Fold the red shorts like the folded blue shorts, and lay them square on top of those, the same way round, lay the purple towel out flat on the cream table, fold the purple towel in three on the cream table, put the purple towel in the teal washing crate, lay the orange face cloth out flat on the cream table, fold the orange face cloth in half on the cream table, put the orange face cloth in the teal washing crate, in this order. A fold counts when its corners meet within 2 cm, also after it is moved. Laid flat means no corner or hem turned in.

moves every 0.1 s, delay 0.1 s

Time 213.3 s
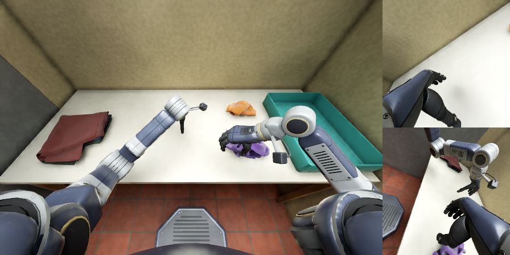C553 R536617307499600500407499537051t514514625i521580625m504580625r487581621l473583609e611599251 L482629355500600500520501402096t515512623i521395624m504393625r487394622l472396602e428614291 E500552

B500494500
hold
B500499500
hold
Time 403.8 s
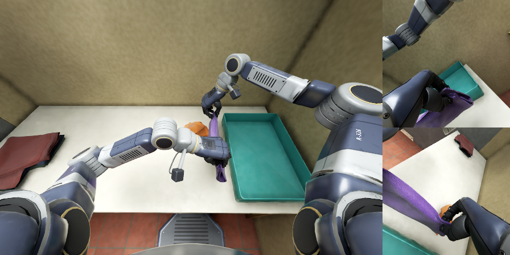C553 R527612351528596499404528502003t516534624i522553625m508552626r487547622l473549610e592555298 L527612292532595499405532502005t514465625i522446626m503445628r487454622l473451609e416605295 E500552

R530498500 L529499499e525493515
R529499500 L529500499e525492513
R529500499 L529499499
R529500499 L529499500
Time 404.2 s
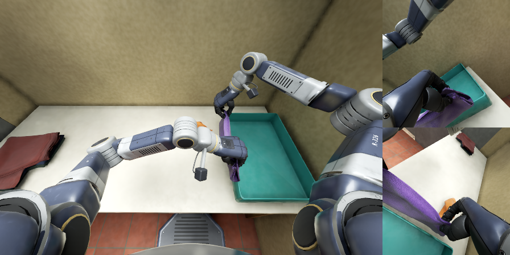C553 R539612351528596499404528502003t516534624i522553625m508552626r487547622l473549610e598556293 L539612292532595499405532502005t514465625i522446626m503445628r488454622l473451609e428602301 E500552

R529499500 L529500500
R529499500e509498491 L528499499
R529499499 L528499499
R528499499 L528499499501499500500
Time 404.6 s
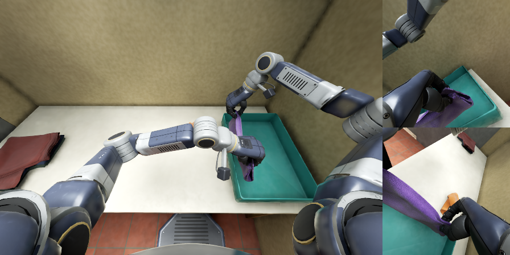C553 R553612351528596499404528502003t516534624i522553625m508552626r487547622l473549610e603556288 L552612292532595499405532502005t514465625i522446626m503445628r487454622l473451609e440600304 E500552

R528500499 L528500499
R529501499500500499500 L529501499e525492503
R529503499 L530503499e525492502
R529505499 L529505499e525495499
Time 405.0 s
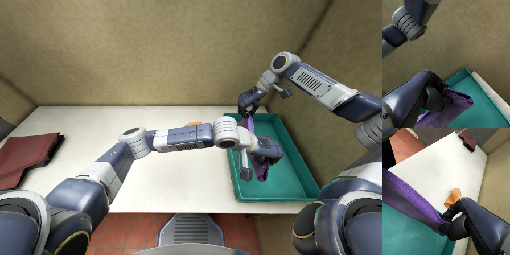C553 R566613351528596500404528502003t516534624i522553625m508552626r487547622l473549610e607558283 L565613292532595499405532502005t514465625i522446626m503445628r488454622l473451609e453596306 E500552

R530507499 L529507499e525496497
R529508499 L529508499e525496496
R528509499 L527509499500499499500e524497495
R525510499 L525510499e522497494
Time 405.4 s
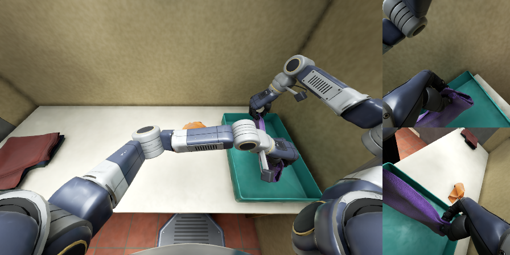C553 R580617351529596499404529502003t516534624i522553625m508552626r487547622l473549610e609560280 L579616292532595499405532502005t514465625i522446626m503445628r487454622l473451609e464594304 E500552

R523511499500499499500 L524511499
R522513498 L522513499
R520515498 L520516499
R519518499e499507501 L519519499
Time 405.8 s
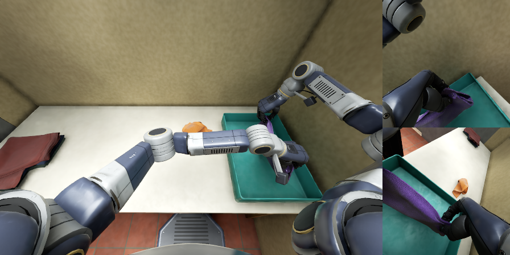C553 R591623350529596499404529501003t516534624i522553625m508552626r487547622l473549610e610564278 L590623292532595499405532501005t514465625i522446626m503445628r488454622l473451609e473594300 E500552

R518521499e499507500 L517521498
R515521499 L514521498
R512520499 L512520499
R509516500 L510516500
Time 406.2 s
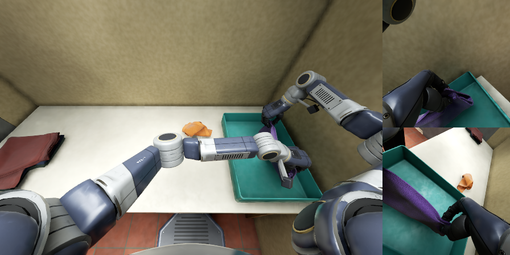C553 R598632350529596499404529501003t516534624i522553625m508552626r487547622l473549610e610567278 L598632292532595499405532501005t514465625i522446626m503445628r487454622l473451609e479595295 E500552

R506514499 L506515499
R504510499 L504511498
R502507499 L503507498
L500503499
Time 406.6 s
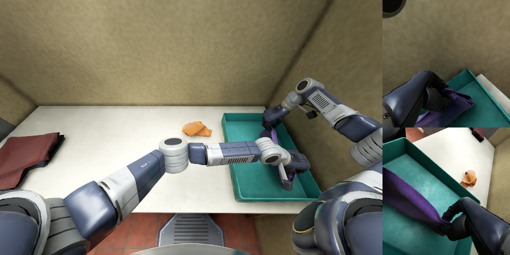C553 R602638350529596499404529501003t516534624i522553625m508552626r487547622l473549610e609570279 L601638292532595500405532501005t514465625i522446626m503445628r487454622l473451609e482597292 E500552

R499500499
hold
hold
hold
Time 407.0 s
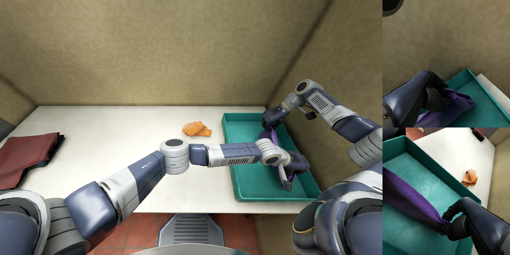C553 R602639350529596499404529501003t516534624i522553625m508552626r487547622l473549610e609571279 L601639292533595500405533501005t514465625i522446626m503445628r487454622l473451609e482597292 E500552

hold
R499498498 L499498498
L498498498
R498498498 L498498498
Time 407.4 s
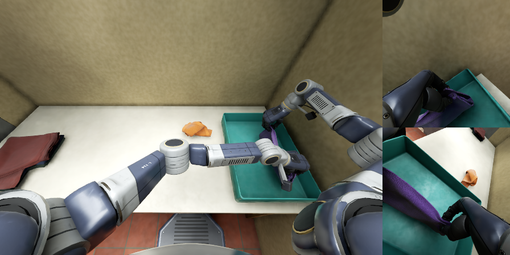C553 R602639350529596500404529501003t516534624i522553625m508552626r487547622l473549610e609570279 L601638292533595500405533501005t514465625i522446626m503445628r487454622l473451609e482597292 E500552

hold
hold
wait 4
R499500499 L498500499
R498502499 L498502499
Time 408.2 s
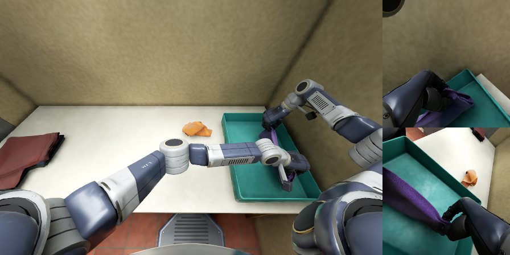C553 R602638350529596500404529501003t516534624i522553625m508552626r487547622l473549610e609571279 L601638292533595500405533501005t514465625i522446626m503445628r487454622l473451609e482597292 E500552

R497503499 L497503499
R496504499 L496504498
R495505498 L495505498
R494506498 L494507499e498500501
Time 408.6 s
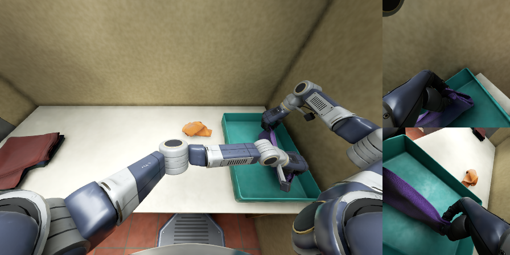C553 R601641350529596500404529501003t516534624i522553625m508552626r487547622l473549610e609572279 L600640292533595499405533501005t514465625i522446626m503445628r487454622l473451609e481598292 E500552

R494507499 L493508499500500501500
R492508499 L492508499
R491507498 L491507498
R490506498 L490506498
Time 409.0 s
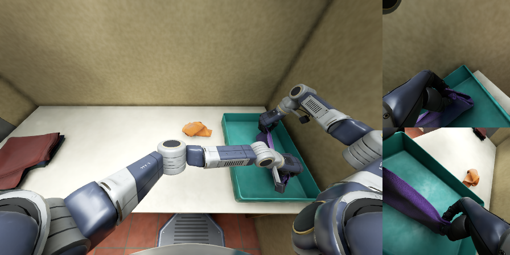C553 R598645350529596499404529501003t516534624i522553625m508552626r487547622l473549610e608574279 L597645292532595499405532501005t514465625i522446626m503445628r487454622l473451609e478600293 E500552

R489505499 L488505499
R488505499e498500502 L488505499
R488505499 L488505499500499501500
R488505499 L488506498
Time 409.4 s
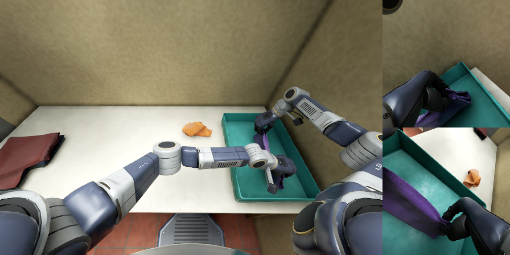C553 R594647350529596499404529501003t516534624i522553625m508552626r487547622l473549610e608575280 L593647292532595500405532501005t514465625i522446626m503445628r487454622l473451609e474603294 E500552

R489506499 L489506499500500501500
R490506498 L490506499
R490506498 L490507498
R490507499 L490507498
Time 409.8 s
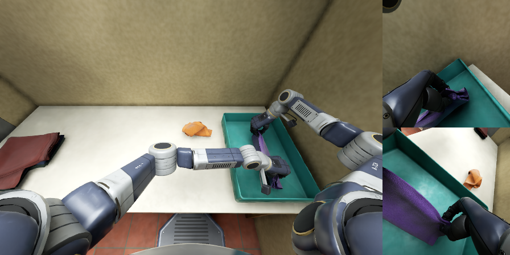C553 R589650350529596499404529501003t516534624i522553625m508552626r487547622l473549610e607577280 L588650292531595500405531501004t514465625i522446626m503445628r487454622l473451609e470605294 E500552

R490507499 L490507499
R491507499 L490508499
R491507499 L491508499500500501500
R491508499 L491508499
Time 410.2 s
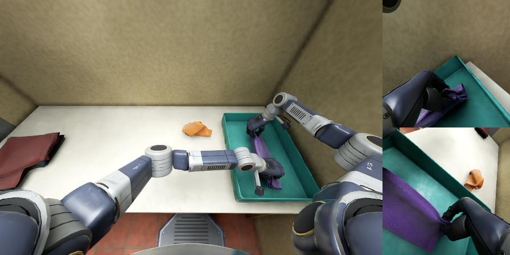C553 R585654350529596499404529501003t516534624i522553625m508552626r487547622l473549610e606579281 L585654292531595500405531501004t514465625i522446626m503445628r487454622l473451609e466608293 E500552

R491509499 L492508498
R492508499 L492508499
R493507499 L492508499
R494507499 L493508499
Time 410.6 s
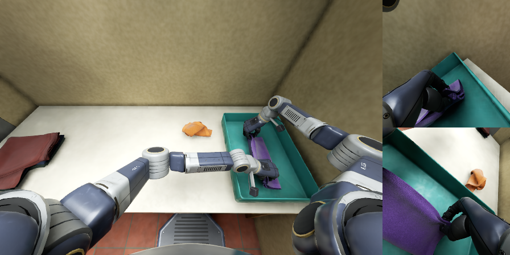C553 R582659350529596499404529501003t516534624i522553625m508552626r487547622l473549610e604581282 L581658292530595499405530501004t514465625i522446626m503445628r487454622l473451609e463610292 E500552

R495506499 L495506499
R496504499e498498502 L496504499
R496502498e498498504 L496503499
R497501499 L497502499
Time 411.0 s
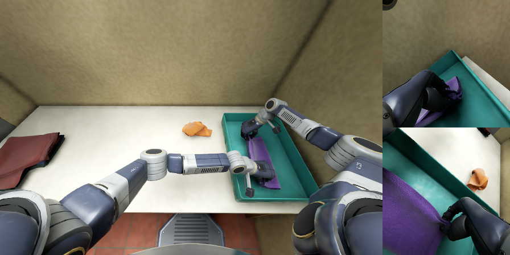C553 R580661350529596499404529501003t516534624i522553625m508552626r487547622l473549610e604582282 L580661292530595499405530501004t514465625i522446626m503445628r487454622l473451609e462611292 E500552

L498501499
hold
R499499499
hold
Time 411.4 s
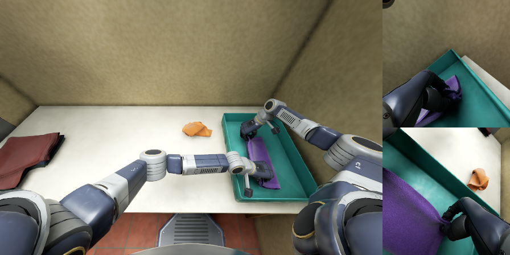C553 R580662350529596500404529501003t516534624i522553625m508552626r487547622l473549610e604582282 L579662292530595499405530501004t514465625i522446626m503445628r487454622l473451609e462612292 E500552

hold
R498500499 L499500499
R498502499 L498502499
R498503499 L498504499
R497504499 L498504499
R496505499 L498505498e501498502
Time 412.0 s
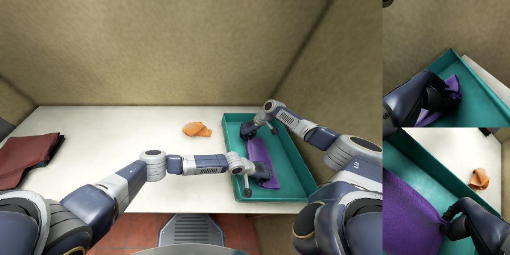C553 R579664351529596500404529501003t516534624i522553625m508552626r487547622l473549610e603583283 L579664292530595499405530501004t514465625i522446626m503445628r487454622l473451609e461612291 E500552

R497505498 L497505499
R498504498 L497504499
R498502499 L498503499
L499501499
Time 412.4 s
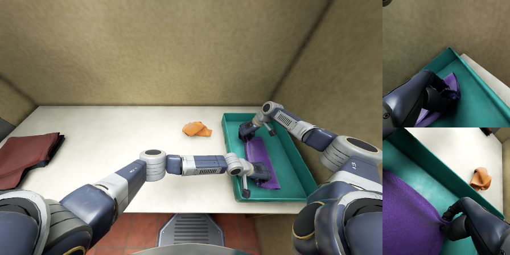C553 R578665350529596499404529501003t516534624i522553625m508552626r487547622l473549610e602584283 L578665292530595499405530501004t514465625i522446626m503445628r488454622l473451609e461612292 E500552

hold
hold
R499501499 L499500499500500501500
R499502499500500501500 L498501499500500502500
R498502499500500502500 L498502499500500503500
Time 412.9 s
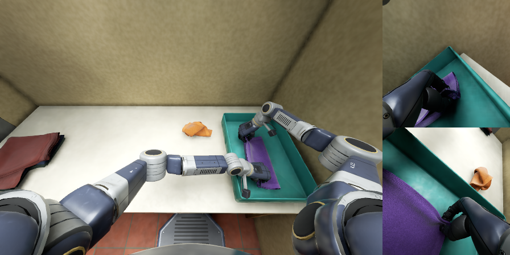C553 R578666350528596499404528501003t516534624i522553625m508552626r487547622l473549610e602585283 L578666292528596499404528501004t514465625i522446626m503445628r488454622l473451609e462612292 E500552

R498503499500500503500 L498503499500500503500
R498503499 L498503499500499503500
R498502499500500502500 L498503499
L499501498500500501500
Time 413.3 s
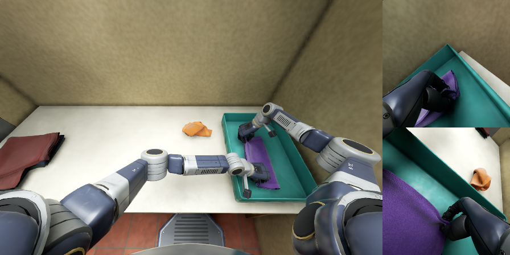C553 R578668351525597499403525501003t516535624i522553625m508552626r487547622l473549610e601586283 L578667292525597500403525500004t514465625i522447626m503445628r488454622l473451609e463611292 E500552

L499501498
hold
hold
R499500499501500501500t504539481l500501500 L498501499500500502500t506459479r501503498
R498500499501500502500t502527489i498489495m497495496r500507501l499506501 L497501499500500503500t504472488i498513494m502509494r500495500l498493501
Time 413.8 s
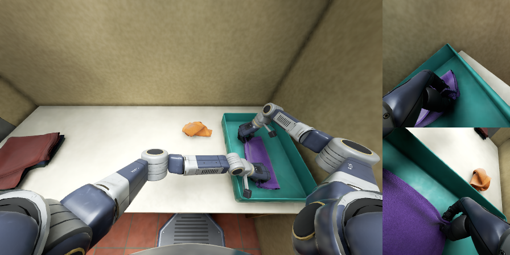C553 R578668351524597500403524501003t516535624i522553625m508552626r487547622l473549610e602587283 L578667292525597500403525501004t514465625i522447626m503445628r488454622l473451609e463611292 E500552

R497500499500500503500t500501498i499510500m496512499r499521502l497521501 L496501498500500504500t501499498i499492500m501488500r498479501l497481502
R496500499500500503500t499482501i499522501m498522500r499526501l499528500 L496501498500500504500t501516499i499478499m501481497r499471500l500471500
R496501499500500503500t500478500i500518499m499519499r500522499l501521499 L497500498500500504500t500521500i498479499m501481497r500476500
R497501498500500503500t500477500i500518499m500517499r501512498l501511499 L497499499501500504500t500522500i499480498m501484497r501488499
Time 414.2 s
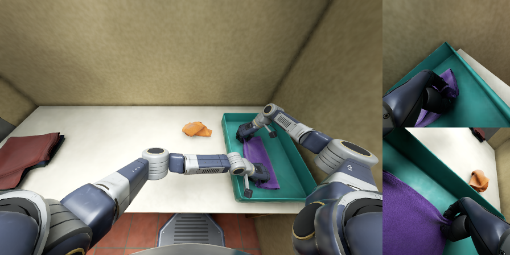C553 R576668351519598500402519501033t515523625i521571626m504571626r486572623l471575610e601588282 L576668292518598500402518501033t515477624i521429626m504429626r486428622l471425610e464610293 E500552

R497500498500500503500t500485498i500507499m499508499r501506498l501506499 L497499499500500503500t500509500i499487498m501488498r501494500l501495499
R497499499500500502500t500491499m500503500 L497499499500500503500t500501500i500495499m500496499
R497499499500500502500t500499500 L497499499500500504500i500502501m500501501
R496499499500500503500t500505501 L497499499500500504500i501504501m499504501
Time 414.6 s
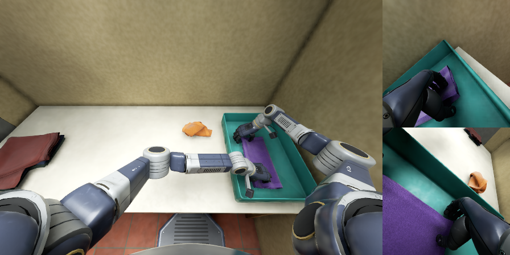C553 R575669350516599500401516501054t515509623i521578625m504578625r487578621l472580609e601589282 L575668292514599500401514501052t515486624i520418624m504419624r487422622l472420609e465608293 E500552

R496499499500501503500t500507501 L497498499500500503500t500499500i501504501
R496499499500500503500 L496498499500500503500
R497499499500500503500 L496499499500500504500i500501500
R497499499500500503500t500502500 L497499499500500504500
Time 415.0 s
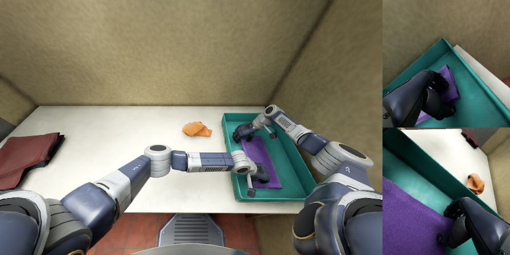C553 R574669351511599500401511501048t515515624i521578625m504578625r487578621l472580609e600591282 L574667292508600500400508501048t515484624i521422626m504422625r487422622l472420609e467607294 E500552

R496498499500500503500t500502500 L497499499500500503500
R496498499500500502500 L497499499500500503500
R496499499500500502500 L497498499501500504500i500501500
R497499498500500503500 L496498499501500504500
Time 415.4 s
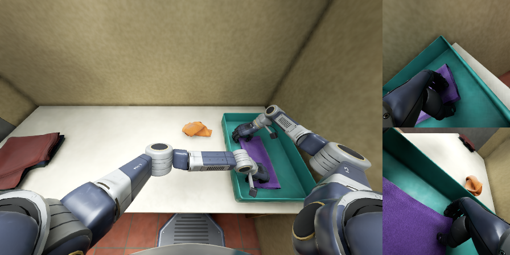C553 R572668351507600500400507501047t515516624i521578625m504578625r487578621l472580609e600591282 L573667292503600500400503501048t515484624i521422625m504422625r487422622l472420609e468605295 E500552

R498499498 L497499499500500502500
R499499499
hold
hold
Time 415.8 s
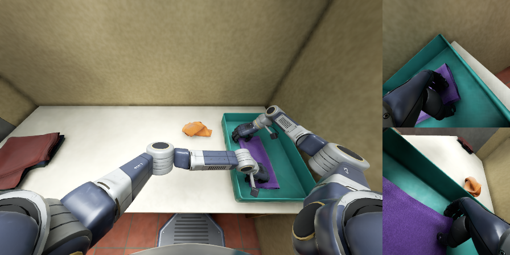C553 R572668351505600500400505501047t515516624i521578625m504578625r487578621l472580609e599592282 L572667292500600500400500501047t515484624i521422625m504422625r487422622l472420609e469605295 E500552

hold
hold
L499500499
hold
L499500499i499501500
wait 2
R498495499t500495500i500505500m500505500r500505500l501504500 L499496499t500505500i500495500m501494500r500495500l500495500
R496491499t500494500 L498491499500500499500i500493500m501493501
R495485499500500499500t500494500l500504500e504492500 L497486499500500498500m500494500
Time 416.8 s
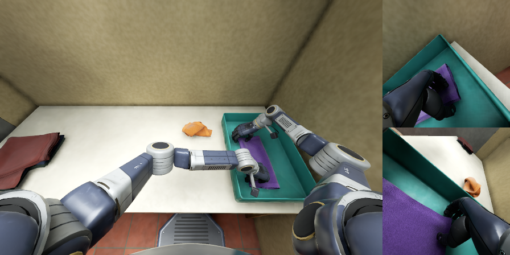C553 R571666351505600500400505501054t515513624i521582625m504581625r487582621l473584609e600591281 L572665292501600500400501501054t515487624i520419625m504418625r487418622l472416609e468605295 E500552

R496481499t500498500e506488499 L496482499500500498500i501498500m500499500
R496476498500500498500e507487499 L496477499500500497500
R495472498e507486499 L496473499500500497500m500501500
R495470499500500499500e506485500 L496471499500500497500
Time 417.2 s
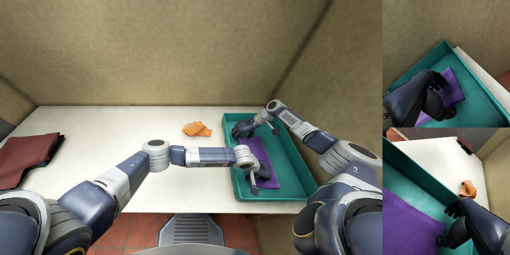C553 R570656350507600500400507501057t515510624i521583625m504582625r487583621l472586609e604585281 L571656292505600500400505501058t515489624i521416625m504417625r487417622l472415609e464604298 E500552

R496471499500500499500 L496472499500500497500
R497475499500500498500 L496476499500500497500
R498479499 L497480499
R498484499 L498485499500500499500
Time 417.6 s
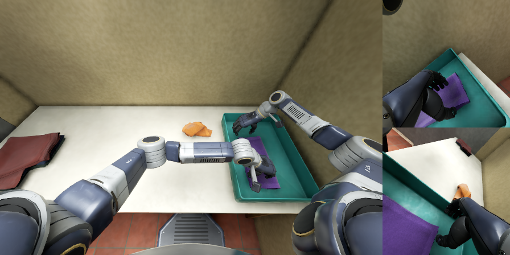C553 R569645351510600500400510501057t515511624i521583625m504582625r487583621l472586609e606580280 L570644292509600500400509501058t515489624i521417625m504417625r487417622l472415609e462602300 E500552

R499488499 L498489499500500499500e498495505
R499493499
L499498499
R498499499500500499500
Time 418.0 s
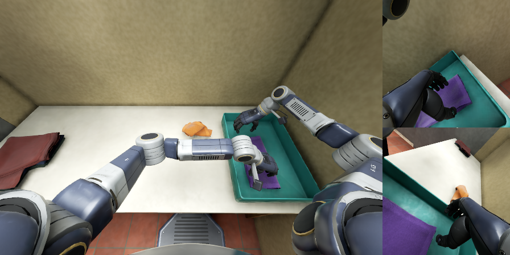C553 R569642351510600500400510501057t515511624i521583625m504582625r487583621l472586609e606579280 L569642292510600500400510501058t515489624i521417625m504417625r487417622l472415609e461600301 E500552

hold
hold
R499498499500501500500 L494497501500499499500t500504500i500496500m500496500r500495500l500495500
R499497500 L489494503500497499500t500505500i500495500m500495500r500494500l501496500
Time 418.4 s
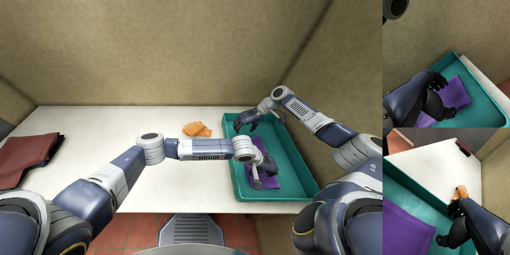C553 R569642351510599499401510502057t515511624i521583625m504582625r487583621l472586609e606578280 L569642292510599500401510500059t515490624i521416626m504416625r487416622l472414609e460601301 E500552

R498496501501502501500 L484491506500495500500l501498500
R497494502501504501500e500497502 L479488509501493500500l500499500
R497493503500505501500e500495501 L474485512501491500500
R497492504500505501500 L470485514500490500500
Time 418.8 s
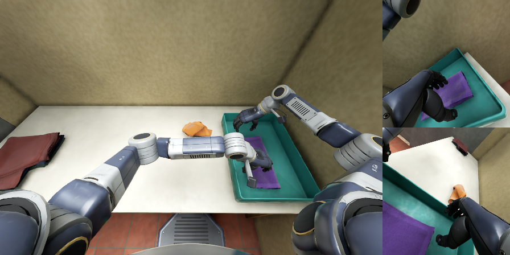C553 R568640352509600500401509507057t515511624i521583625m504582625r487583621l472586609e607577280 L560637297511599502401511490067t515494624i521412626m504412625r487411622l472410609e452602302 E500552

R496493504500506501500 L465489518500489500500
R495493505501507501500 L461493522500487500500
R494494506501508501500 L459497524500486500500e465507494
R494495506501508501500 L460499524501487499500e466507492
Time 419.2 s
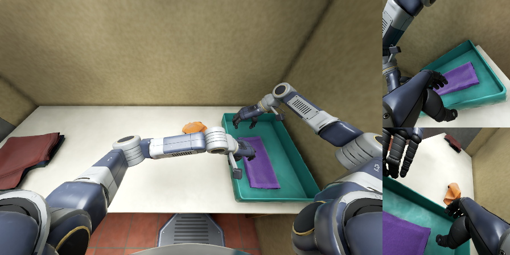C553 R566638355507600499402507518057t515511624i521583625m504582625r487583621l472586609e607577280 L544634307511599504405511471067t515494624i521412626m504412625r487411622l472410609e437605301 E500552

R493496506500507501500 L460500525501487500500e468507490
R494496506500507501500 L460500526500486500500e471507488
R493497506501507501500 L461500528500486500500e473506487
R493497506501507501500 L461500528500487500500e475505486
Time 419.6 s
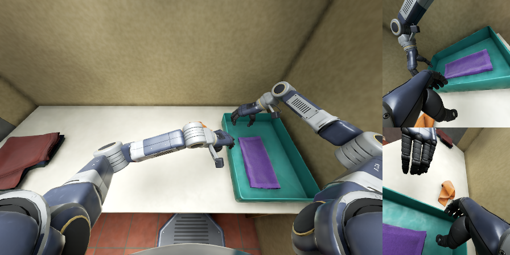C553 R564636358505600499405505530057t515511624i521583625m504582625r487583621l472586609e607577280 L525634322511599507415513449067t515494624i521412626m504412625r487411622l472410609e424609295 E500552

R493497506501507501500 L461500529501487500500e477504487
R492497506501508501500 L461500530501486500500e479503487
R491498507500508501500 L462500531500486500500e482502488
R491498507500507501500 L462500532500486499500e484501489
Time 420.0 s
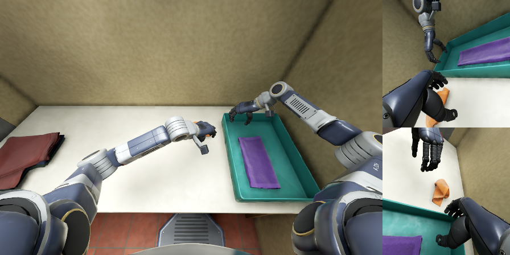C553 R560635362503600499409503541057t515511624i521583625m504582625r487583621l472586609e607577281 L508634336510599509427513432067t515494624i521412626m504412625r487411622l472410609e414610289 E500552

R491498507501507501500 L462501534501486500500
R490498506501507502500 L463501534501487500500
R491499505501506501500 L467500531501488500500
R492499505500506501500 L471500528500489500500
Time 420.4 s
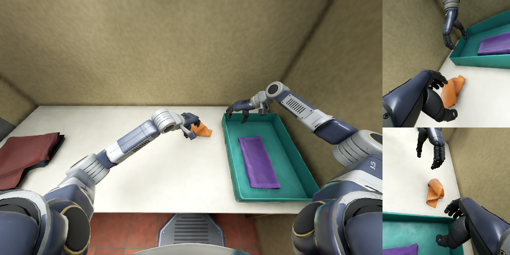C553 R557635365501600500413501550057t515511624i521583625m504582625r487583621l472586609e606577282 L493634351508599512442514420067t515494624i521412626m504412625r487411622l472410609e409611286 E500552

R493498504500505501500 L476500524500491499500
R495499503501504500500 L481500519501493499500e496496501
R496499502501503500500 L486500514501495500500
R497499501 L490500509501496500500
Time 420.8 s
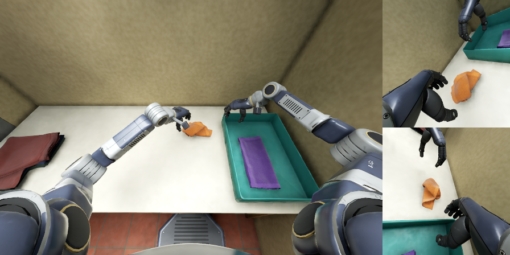C553 R555635367500600500416500555057t515511624i521583625m504582625r487583621l472586609e605577283 L485635360508599513451515414067t515494624i521412626m504412625r487411622l472410609e407609285 E500552

R498499500 L495500504
L498500501
hold
hold
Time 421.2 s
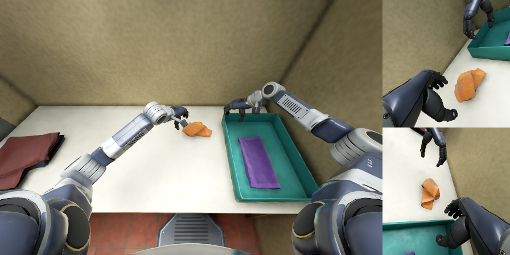C553 R554635367500600500416500555057t515511624i521583625m504582625r487583621l472586609e605577283 L484635361508599513452515414067t515494624i521412626m504412625r487411622l472410609e407609285 E500552

hold
hold
L500499498
hold
hold
L500500499
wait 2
L501499502499500500500t500492500i500508500m500508500r500508500l500508500
L503499505497500499500t500488500i500512500m500512500r500511500l500511500
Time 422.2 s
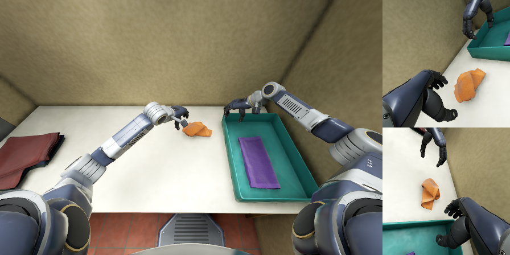C553 R554635367500600500416500555057t515511624i521583625m504582625r487583621l472586609e605577283 L485635361508599512452514414060t515491625i521416626m504416625r487415622l472415610e407609286 E500552

L505500508496499498500t500488500i500511500m500512500r500511500l500511500
L506501511496499498500t500490500i500511500m500510500r500511500l500509500
L507502514494499498500t500497500i500505500m500505500r500506500l500505500
L509503517493499497500t500498500i500504500m500504500r500505500l500503500
